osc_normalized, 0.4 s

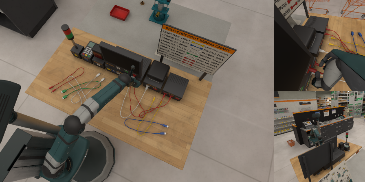R 219 703 992, -48 53 -71, 80 -7 -59, 10, tips 18 29 106, 18 65 108, 6 44 72. Base. Camera 454 261 2088, -15 31 -94, 91 42 0

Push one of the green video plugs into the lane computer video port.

[0.003, -0.080, 0.030, -0.001, 0.011, -0.016, 0.79, 0.000, 0.000, 0.000, 0.000, 0.000, 0.000, 0.000, 0.000, 0.008, 0.000, 0.000, 0.000]
